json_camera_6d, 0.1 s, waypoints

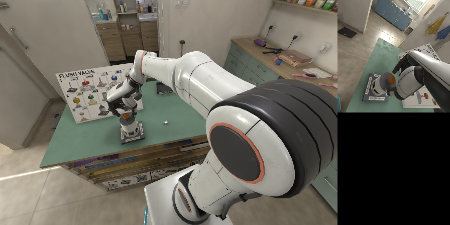R -216 9 639, 0 66 75, -100 -5 3, 33, tips 22 29 177, 21 104 178, 9 62 105, -14 58 94, -30 56 85. Camera 647, 0 -67 -75
{"arm": {"position": [-0.216, 0.009, 0.639], "rotation": [-0.057, 0.746, -0.663, -0.998, -0.046, 0.034], "gripper": 0.033, "thumb": [0.022, 0.029, 0.177], "index": [0.021, 0.104, 0.178], "middle": [0.009, 0.062, 0.105], "ring": [-0.014, 0.058, 0.094], "little": [-0.030, 0.056, 0.085]}}

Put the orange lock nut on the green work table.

{"arm": {"position": [-0.216, 0.010, 0.640], "rotation": [-0.056, 0.746, -0.663, -0.998, -0.045, 0.034], "gripper": 0.026, "thumb": [0.021, 0.033, 0.177], "index": [0.021, 0.101, 0.178], "middle": [0.009, 0.062, 0.105], "ring": [-0.014, 0.058, 0.094], "little": [-0.030, 0.056, 0.085]}}
